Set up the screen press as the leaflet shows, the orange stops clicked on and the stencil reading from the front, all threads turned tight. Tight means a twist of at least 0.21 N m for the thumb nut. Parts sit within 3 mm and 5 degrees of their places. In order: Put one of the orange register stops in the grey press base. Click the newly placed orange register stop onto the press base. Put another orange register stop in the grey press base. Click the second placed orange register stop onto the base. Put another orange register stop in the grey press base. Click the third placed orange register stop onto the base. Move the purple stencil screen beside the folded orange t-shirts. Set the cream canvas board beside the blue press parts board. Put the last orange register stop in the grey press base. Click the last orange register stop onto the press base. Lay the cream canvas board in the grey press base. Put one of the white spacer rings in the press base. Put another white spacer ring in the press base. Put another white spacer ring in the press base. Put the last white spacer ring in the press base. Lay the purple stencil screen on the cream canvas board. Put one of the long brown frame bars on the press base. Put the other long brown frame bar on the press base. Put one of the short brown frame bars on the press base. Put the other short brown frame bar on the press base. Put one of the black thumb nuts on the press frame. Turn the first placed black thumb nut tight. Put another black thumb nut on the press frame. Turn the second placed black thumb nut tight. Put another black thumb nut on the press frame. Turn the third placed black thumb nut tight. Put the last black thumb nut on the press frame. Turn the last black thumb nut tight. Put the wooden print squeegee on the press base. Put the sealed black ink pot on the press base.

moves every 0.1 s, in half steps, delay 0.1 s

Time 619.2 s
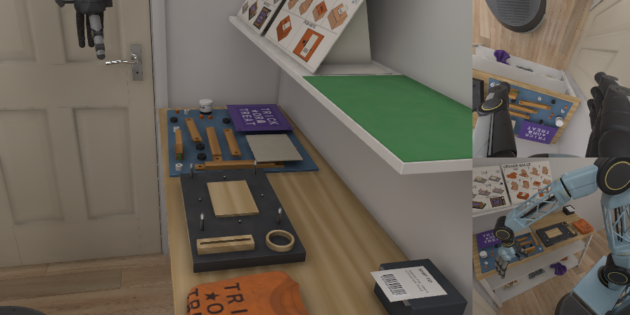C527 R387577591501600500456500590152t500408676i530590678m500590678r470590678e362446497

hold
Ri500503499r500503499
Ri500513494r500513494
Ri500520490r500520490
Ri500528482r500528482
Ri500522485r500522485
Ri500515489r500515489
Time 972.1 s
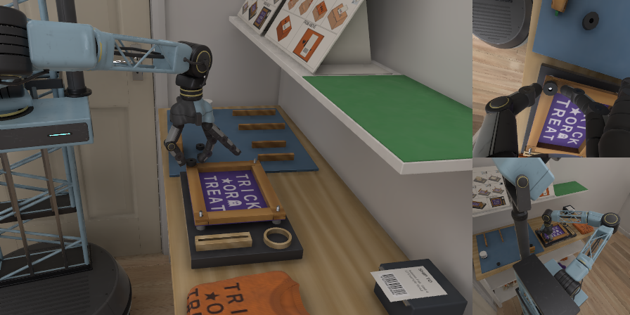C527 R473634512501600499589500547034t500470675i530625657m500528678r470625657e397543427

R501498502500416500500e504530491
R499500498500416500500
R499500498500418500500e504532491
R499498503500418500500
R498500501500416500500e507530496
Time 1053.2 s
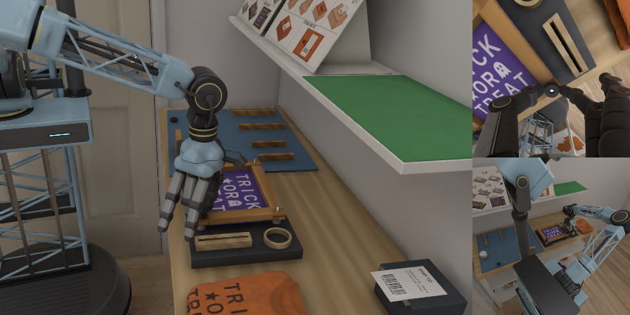C527 R484635450500600499453499412028t500474675i530597676m500526678r470608670e379526427

Ri500508496r500505497
R500496500t500498500i500516491m500502500r500509494
R500486500t500496500i500516490m500503500r500511491
R500472504i500513491r500510492e495490503
R499456522500494500500t500497501i500511492r500509492e496482509
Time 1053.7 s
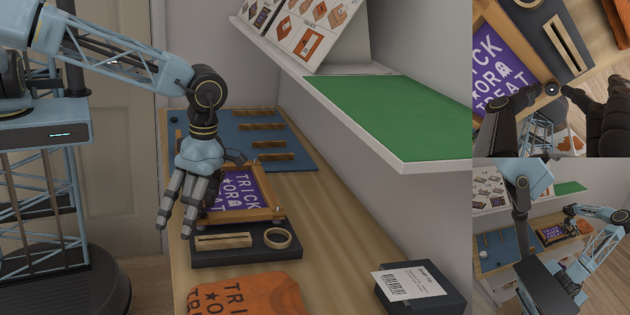C527 R485633450500600499453499412036t500469675i530612668m500529678r470616664e378525427

R498450543498486501500i500511491r500506495e498474515
R494464580498476501500m500501500e512476521
R493486609499468503500r500502498e528482523
R492502623498464504500i500502498e539492523
R493508625498462504500e547498524
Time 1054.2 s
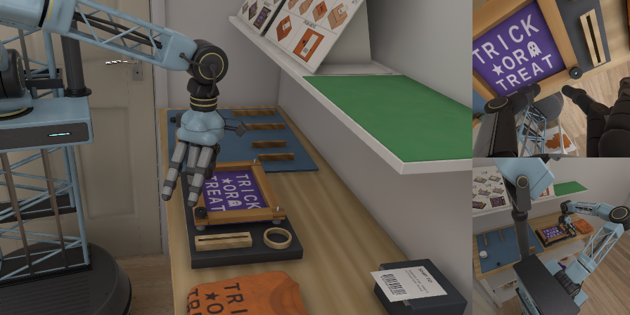C527 R483625469499600497471497404040t500467676i530624658m500531678r470624657e380519431

R490512624500464504500i500501499e550500526
R490512624500464504500e554502528
R490512624500464504500e560506530
R492510623500464504500e564508534
R492512623500464504500e566512537
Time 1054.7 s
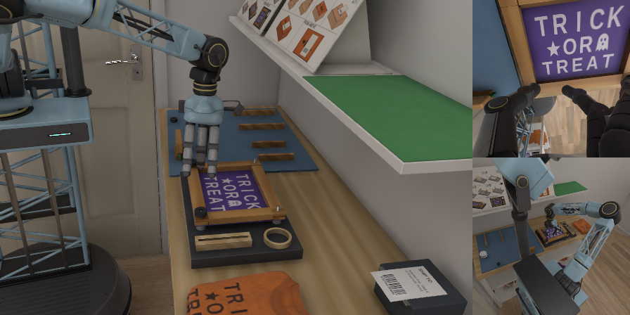C527 R480628503497600495505495400041t500467676i530624657m500531678r470625657e394519439

R490512624502462503500e569514542
R492510623502462503500e570516547
R492510623500464504500e574518554
R490512624500464504500e575520560
R491512622502464503500e575522563
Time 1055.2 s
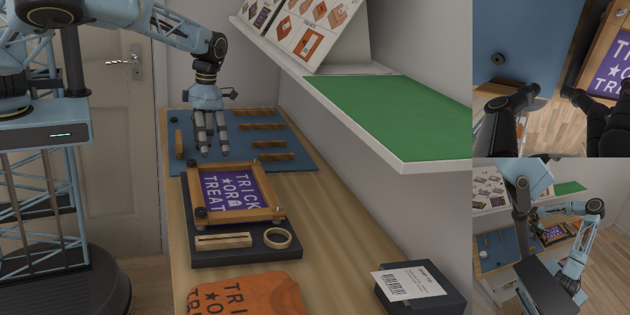C527 R478631536495600493539495408041t500467676i530624657m500531678r470625657e413522452

R491512617502466503500e571524565
R493512609502468503500e567526565
R495518589502474503500e556528555
R494526564502482503500e543528542
R497528534501490502500
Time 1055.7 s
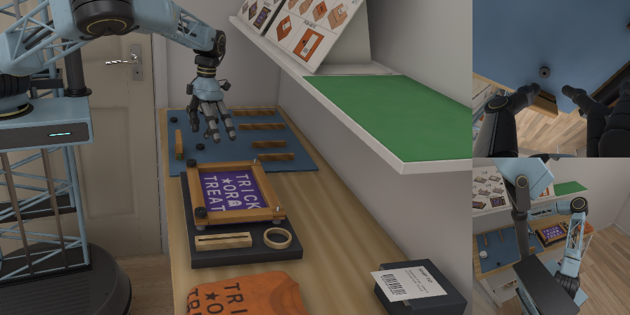C527 R475635564493599492564498423041t500467676i530624657m500531678r470625657e432529470

R498526513
R498518501
R500510500
hold
hold
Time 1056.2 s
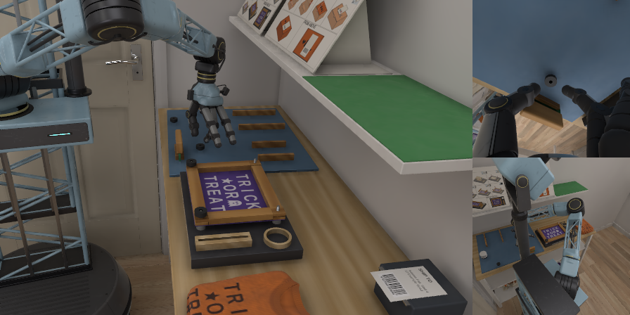C527 R475640567493599492566498425041t500467676i530624657m500531678r470625657e436532474

hold
R499506498
R498516501
R498528501e510522497
R498536501
R499530498
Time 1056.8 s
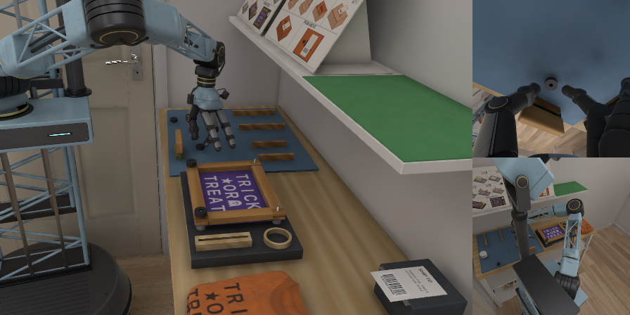C527 R475645567493599492566498425041t500467676i530624657m500531678r470625657e437534474

R500518500502500499500
R499510498
R499506498
hold
Rt500502500m500499501
Rt500505500m500496501
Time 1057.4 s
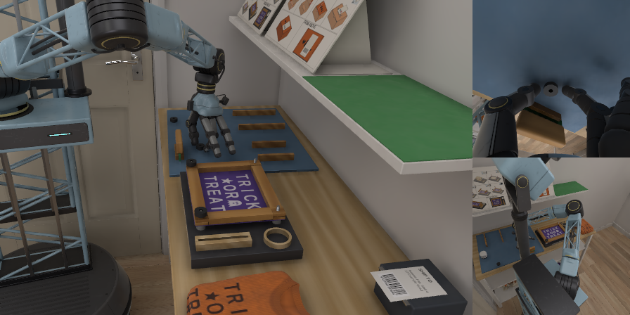C527 R475649567493599492566499425040t500467676i530624657m500531678r470625657e438537474

hold
Rt500505500m500494500
Rt500505500m500494500
Rt500505500m500494500
Rt500505500m500494500
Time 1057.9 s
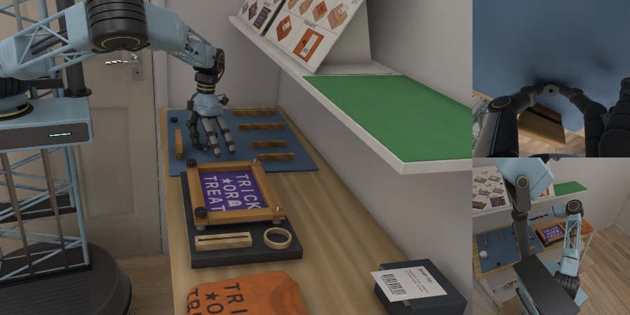C527 R475649567493599492566499425028t500473676i530624657m500525679r470625657e438537474

Rt500501499m500498499
R500502500t500503499i500498502m500493498r500498502
Rt500506498i500494505m500489496r500494505
Rt500508497i500493506m500487495r500493506
Ri500492506r500492506
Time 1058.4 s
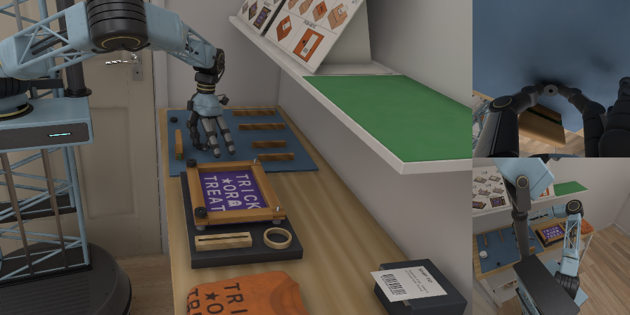C527 R475649567493599492566499425024t500474676i530621660m500522678r470621660e438537474

Rt500509497i500492506m500488496r500492506
Rt500508498i500492506r500492506
Ri500492505r500492505
R500498500i500492505r500492505
R500486500i500492505r500492505
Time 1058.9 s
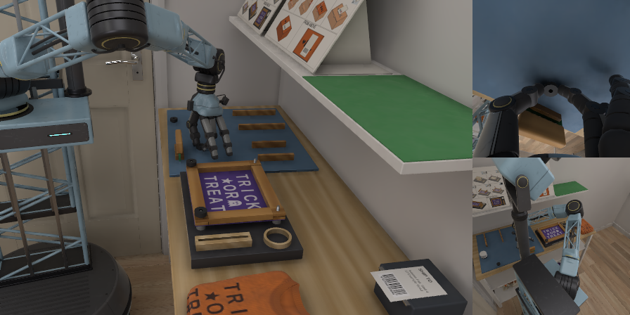C527 R475649567493599493566499425023t500475676i530609668m500522678r470609668e438537474

R502470499500498500500i500492505r500492505
R503446493500492500500i500492505r500492505e485480490
R508430482501484502500i500492504r500492504e476478479
R519438458504464502500e469490460
R530454438505446501500e468510442
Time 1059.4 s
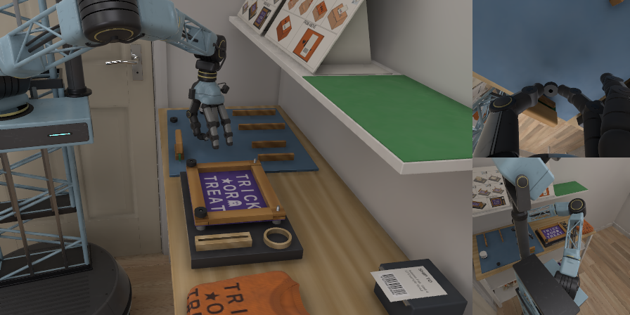C527 R477637565493600493573500431023t500475676i530598675m500522678r470598675e435533471

R535472426508436502500i500498501r500497501e470526434
R534488424508434502500e474536436
R534496424507434500500e475538443
R537498425506434499500e476538447
R535498426504434500500e476536452
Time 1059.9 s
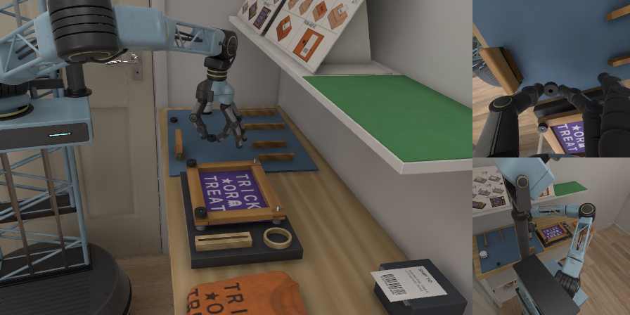C527 R486631545495600496599504484023t500475676i530595676m500522678r470594676e427539455

R533498427503434498500e476534456
R533498427503436498500e475534459
R534496428503436498500e475530461
R534498428503436498500e477532465
R534498428503436498500e478532467
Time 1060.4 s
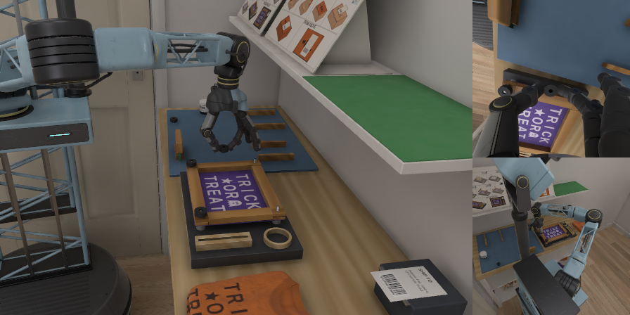C527 R496631526498600498590503544023t500475676i530595676m500522678r470594676e420549442

R533496427503436498500e480530470
R533496429502436496500e478528471
R533498429502436496500e480528475
R534498428502436496500e482526478
R534496428501438495500e487526482
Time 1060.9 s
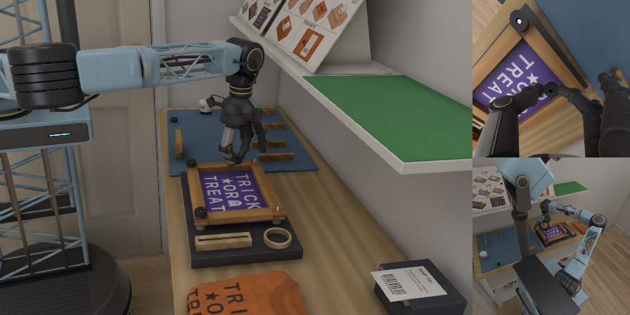C527 R505630506500600501549499587023t500475676i530595676m500522678r470594676e415558434

R533496429501438495500e484526481
R533498429501436495500e489524486
R533498427501436495500e490522487
R534496428500436493500e491522489
R533498429500438493500e492520491
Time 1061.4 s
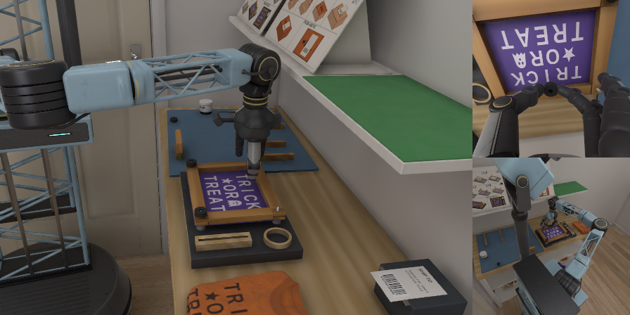C527 R515629487502600504492496600023t500475676i530595676m500522678r470594676e411565430

R533498429499438494500e497516495
R532496432499438494500e498516497
R532498432499438491500e501516497
R532498432499440491500e502514499
R529498439498448492500e505512501
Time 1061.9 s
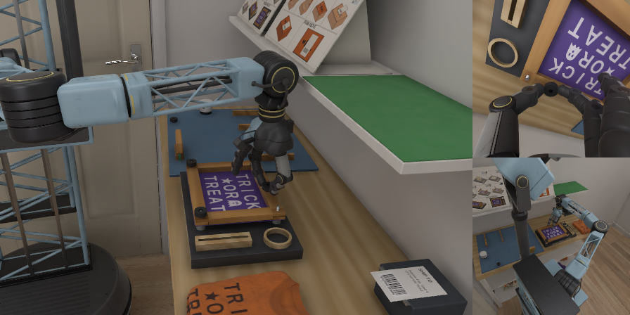C527 R524628468504600507438497578023t500475676i530595676m500522678r470594676e411570428

R524502451499456494500e507510503
R516506467500470496500e504506502
R509508480498482497500e500508500
R504508491498490497500
R501506497
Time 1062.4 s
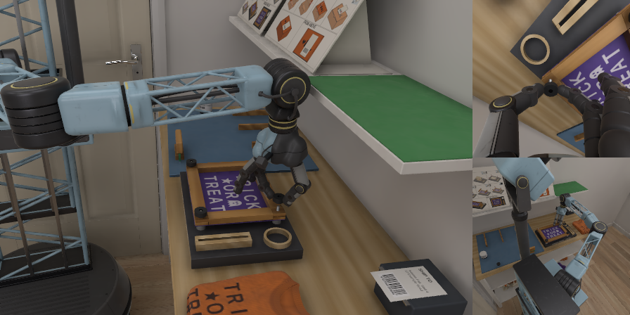C527 R529629458506600508417500556023t500475676i530595676m500522678r470594676e412573429

R500504500
hold
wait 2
R500500500
R500502500
R501506502498502501500
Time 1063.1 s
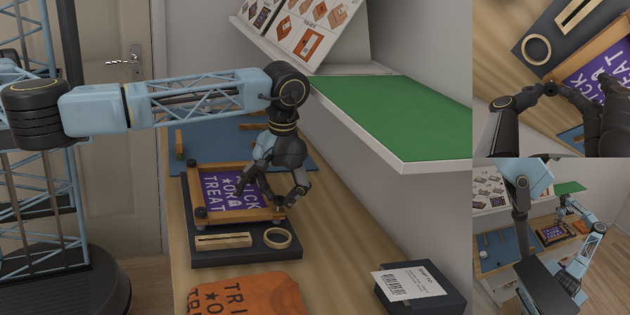C527 R529630458506599508417501555023t500475676i530595676m500522678r470594676e412574429

R501506502
R500508500500500500500
R499510498
R497510499
R500500500
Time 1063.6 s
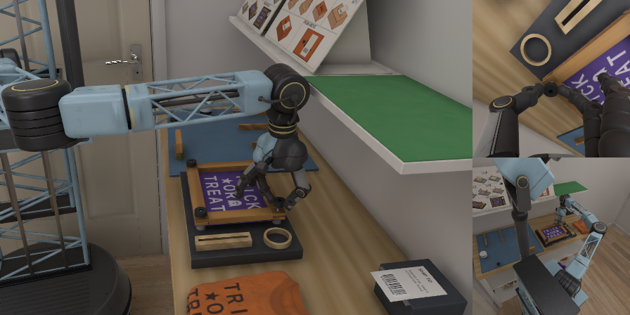C527 R529632458506600508417501556023t500475676i530595676m500522678r470594676e412574429

Rm500490497
hold
R498500501
hold
hold
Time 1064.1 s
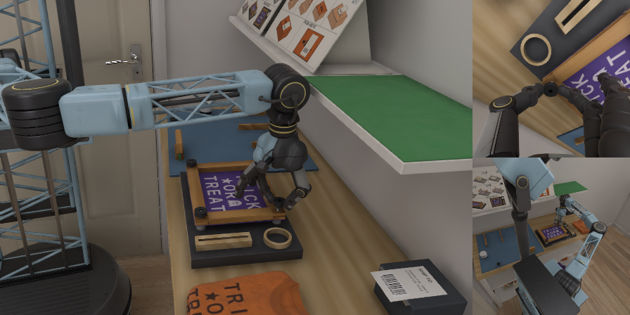C527 R529632458506600507417501556023t500475676i530595676m500522678r470594676e412574429

Rt500511496m500486495r500501500
Rt500513495m500482494
hold
R500502500
hold
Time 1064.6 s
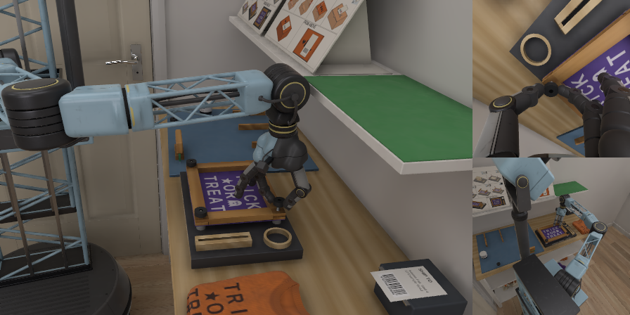C527 R529632458506600507417501556023t500476675i530595676m500522678r470595676e412574429

Rt500512496m500481493r500499500
hold
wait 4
R498504501
hold
R499502498
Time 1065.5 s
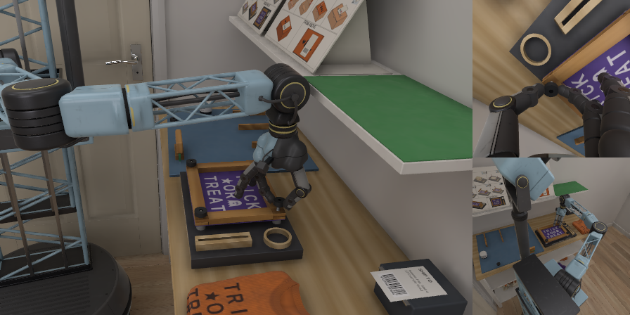C527 R529632458506600507417501556022t500476675i530595676m500522678r470594676e412574429

R502496499
R501496502
R499500503
R501504502
R500504500
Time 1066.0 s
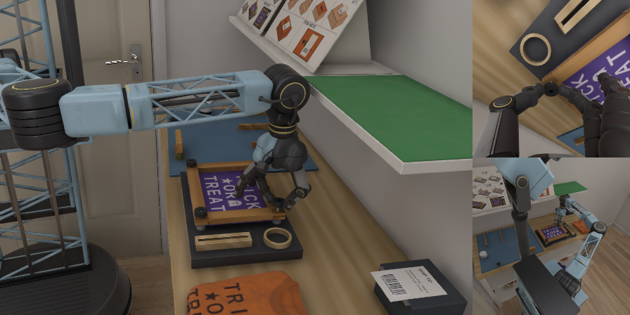C527 R529632459506600507417501556022t500476675i530595676m500522678r470594676e412574429

R500504500
R500504500
R500504500
R498504501
hold
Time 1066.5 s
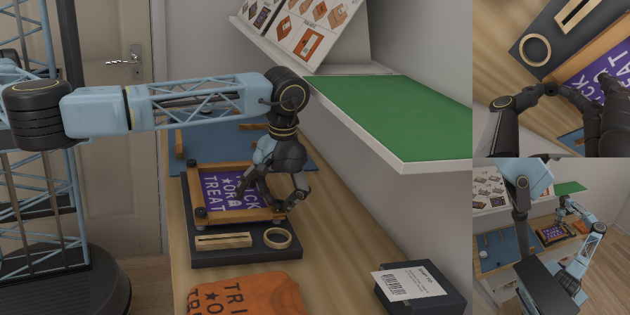C527 R529633458506600507417501556022t500476675i530595676m500522678r470594676e412574429

R501502502
R501504502
R500504500498500501500
R500506500
R500506500501500502500
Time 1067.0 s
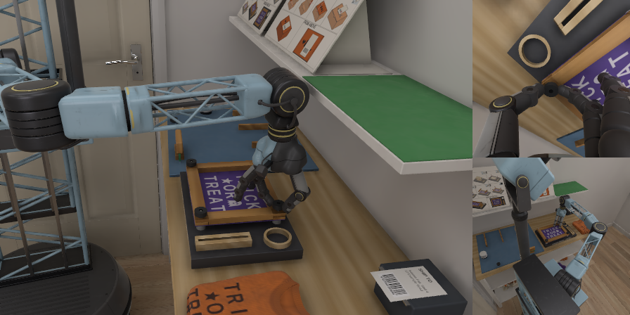C527 R529634458506600507417501556022t500476675i530595676m500522678r470594676e412574429

R500506500
hold
hold
R500504500501500502500
hold
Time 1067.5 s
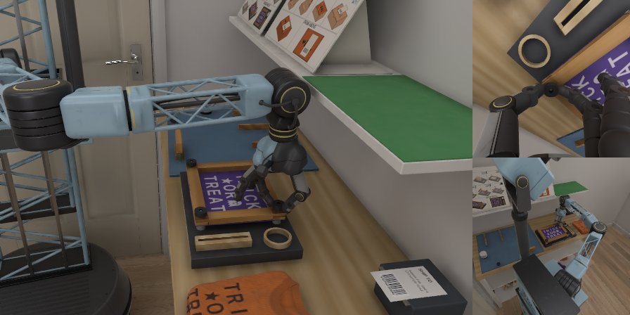C527 R529634458505600508417500556022t500476675i530595676m500522678r470594676e413574429

R500500500499500498500
R500500500499500498500
hold
hold
hold
R501502502501534502500e498458504
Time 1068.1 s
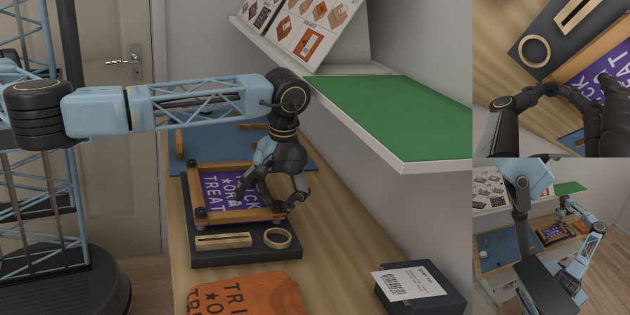C527 R529634458505600508417500556022t500476675i530595676m500522678r470594676e413574429

R501500502500568504500e497422511
R499500503500580504500
R501500502500580504500
R501500502502580503500e499476505
R502500503501580502500e500482504
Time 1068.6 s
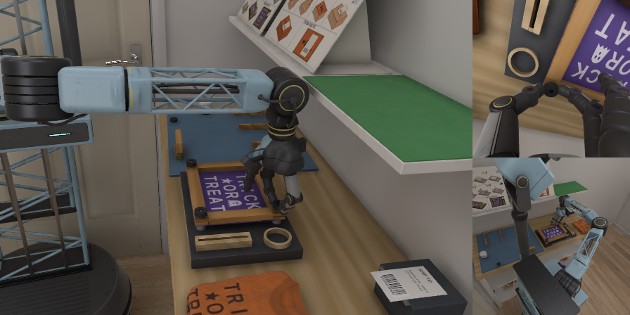C527 R529634458506600505458498591022t500476675i530595676m500522678r470594676e412561431

R501500502501580502500
R502500503501582502500e501482506
R502502503503582501500
R504500502503582501500e502482508
R504500502503582501500
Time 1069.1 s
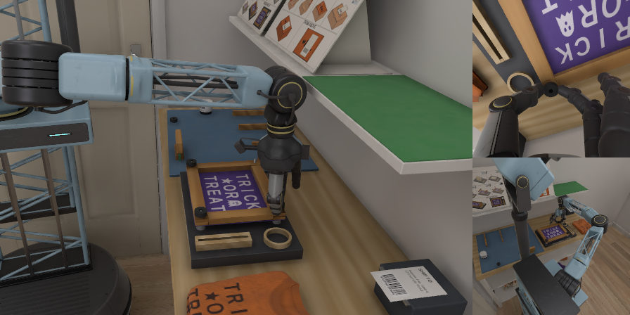C527 R529634459507600502532496595022t500476675i530595676m500521678r470594676e412556432

R503502501504584500500e501484506
R503500501506584499500
R503500501507584500500e501486506
R503500501507586500500
R504500500507586500500e502486508
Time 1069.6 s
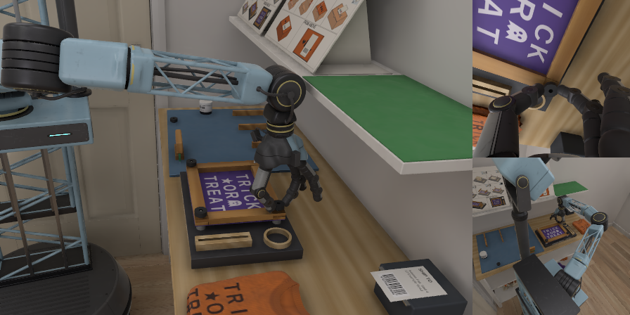C527 R529634459507600500589494545022t500475675i530595676m500521678r470594676e412551435

R504500500507584500500
R504502500507584500500e502486508
R503500501506586499500
R503500498506586499500e501480509
R503500498506584499500
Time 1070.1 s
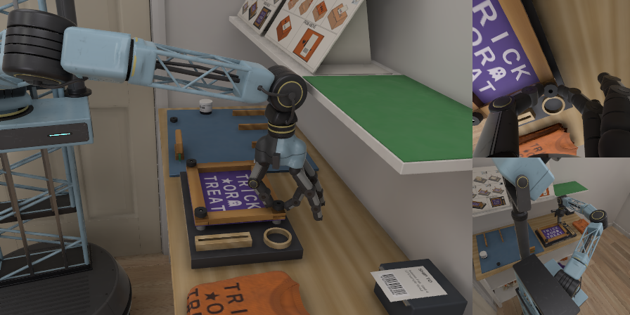C527 R530634459507600500594493467022t500475675i530595676m500521678r470594676e413545437

R503502498507584500500
R503502501505586501500e510442541
R502502499505586501500e517416564
R502500499504588500500
R501500497506590499500
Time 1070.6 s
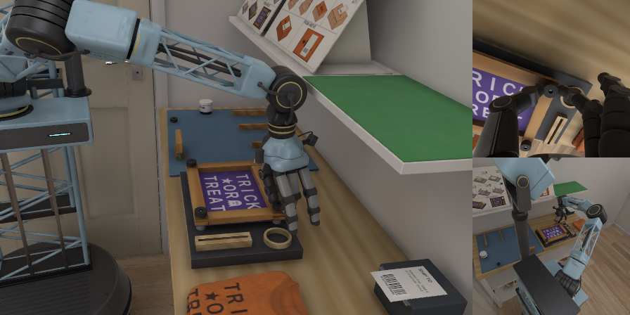C527 R530634459507600500542498409022t500475675i530595676m500521678r470594676e415533446

R501500497506590499500
R502500499507588500500
R502500499507588500500
R502500499505588501500e508482525
R500498500505590501500
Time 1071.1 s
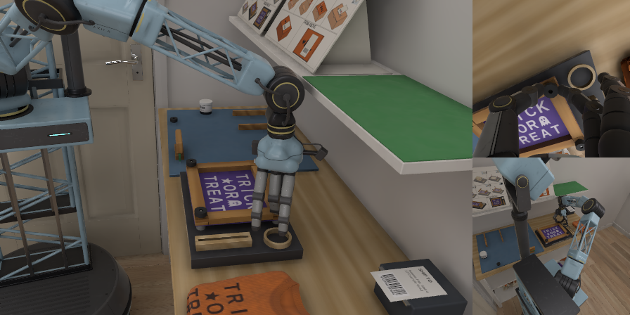C527 R529634458507600501461504408022t500475675i530595676m500521677r470594676e417523455

R500496500507592500500
R500494500504572500500t500507498m500491497
R502494499502534499500t500501500m500499500e502494508
R502496499502508499500t500499500m500501500
hold
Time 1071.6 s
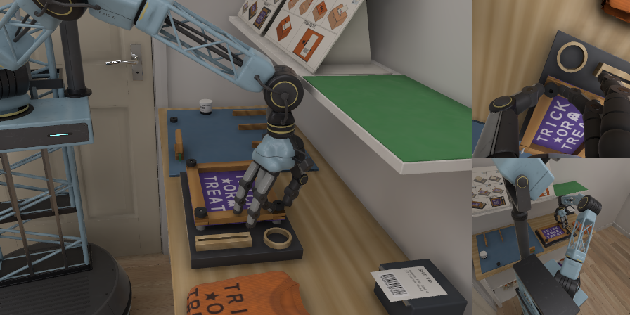C527 R529634458507600500413506452024t500475676i530595676m500522678r470594676e419519461

Rt500499500
Rt500499500m500500499
Rt500496500m500502500
Rm500503500
Rt500498500
Ri500507497m500502500r500507497
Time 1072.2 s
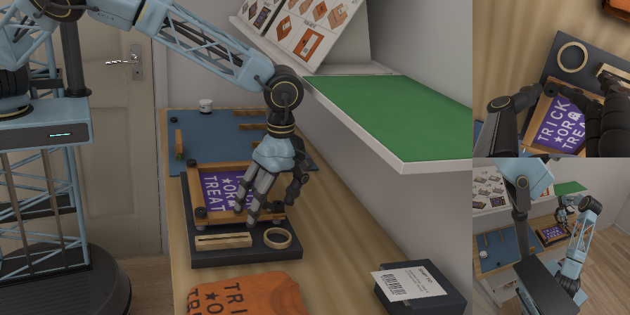C527 R529633458507600501413507452031t500471676i530595676m500526678r470594676e418519461

Ri500517491r500518490
Rt500499500i500517490m500501500r500520489
Ri500515490m500501500r500519488
Ri500512491r500514490
Ri500512491r500509492
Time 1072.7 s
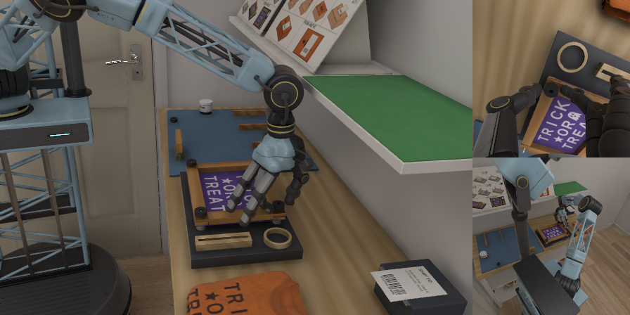C527 R529633458507600501413507452034t500470676i530614666m500527678r470616664e418519461

R501498502497480499500i500509493r500506495
R499498503495442499500r500503497
R499498503495416499500i500502498r500505496e490518471
R497500499495410499500r500503497
R499502498495410499500i500502498
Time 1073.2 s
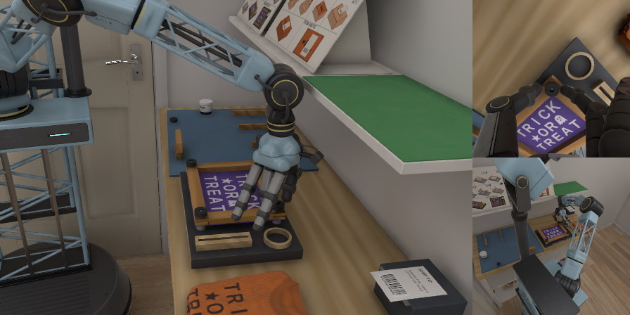C527 R530633459508600500443505418034t500470676i530623659m500528678r470623658e417521458

R500500500495410499500e494526471
R500500500493412500500
R499502498493412500500e494526474
R501500502495412499500
R500500500495412499500
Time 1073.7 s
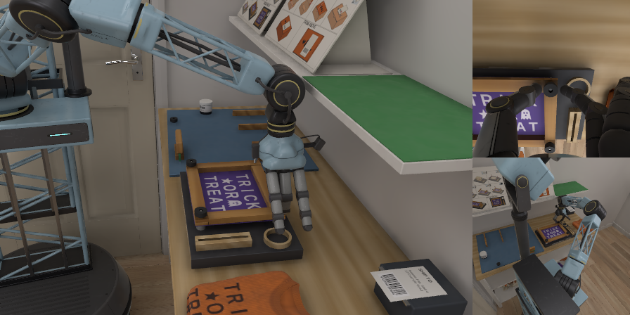C527 R530633459508600500523498403034t500470676i530623659m500528678r470625657e415527450

R500498500495412499500e493526476
R498498501495412499500
R499500498493414500500e494526478
R500498500493416500500
R499500503495416499500
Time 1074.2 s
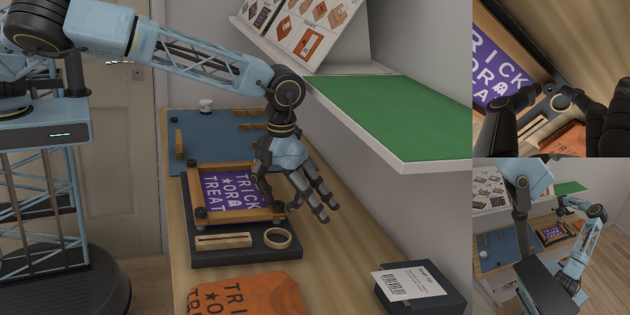C527 R530633459508600500587493451034t500470676i530623659m500528678r470625657e414534444

R500500500495414499500e497524483
R499500498493414500500
R500500500493416500500e497528483
R499500503495416499500
R498500501495414499500
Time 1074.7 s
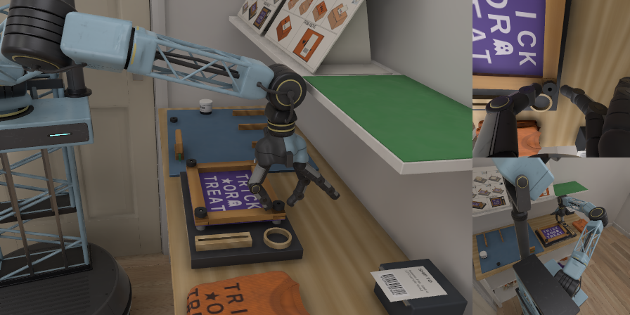C527 R530633459508600500596493529034t500470676i530623659m500528678r470625657e413540440

R500498500493414500500e498520489
R500500500493414500500
R499502498495416499500e500524488
R498500501495416499500
R498502501493416500500e499522491
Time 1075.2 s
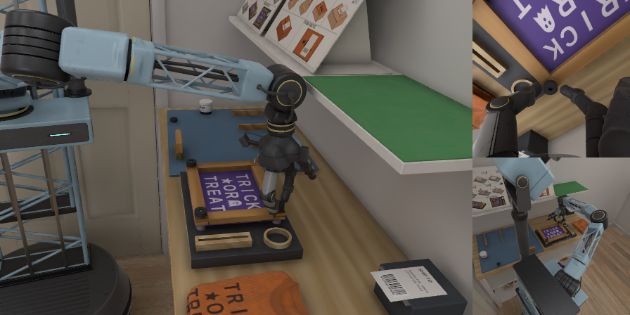C527 R530633459508600501545496589034t500470676i530623659m500528678r470625657e412546436

R501500502493418500500
R500502500495418499500e499520491
R500500500495418499500
R499500498493418500500e498520492
R500498500493418500500
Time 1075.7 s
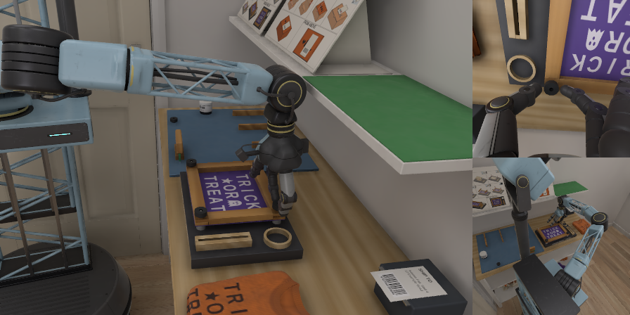C527 R530633459508600500470502595034t500470676i530623659m500528678r470625657e412551434

R499498498495418499500e498518492
R500496500495418499500
R498500501495418499500e499516494
R498502501493418500500t500501500i500502498m500499500
R499502498495418499500t500505500m500496500e499518494
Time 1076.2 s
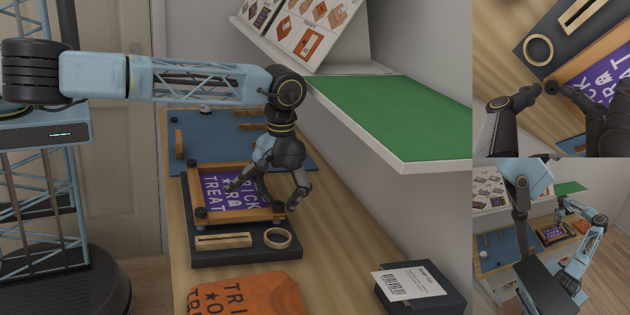C527 R529633459507600501412506546034t500470676i530623659m500528678r470625657e412556432

R500500500495418499500m500495500
R499502498495426499500t500505500m500495500e501520495
R500500500497456499500t500501499m500498499
R500502500t500505498i500500499m500491497r500496504
Rt500509496i500497503m500484494r500493506
